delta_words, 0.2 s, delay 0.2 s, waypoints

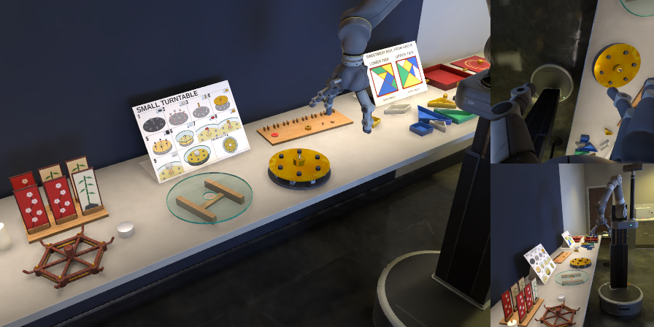R 292 644 1291, 0 100 -1, -59 0 80, 135, tips 0 -80 176, 30 124 157, 0 78 178, -30 122 159. Base. Camera 972, -2 53 85, 100 4 0

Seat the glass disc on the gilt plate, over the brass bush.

R up 1 tipaway 0 open 1t500499500i500499500m500500500r500503497 B617495444
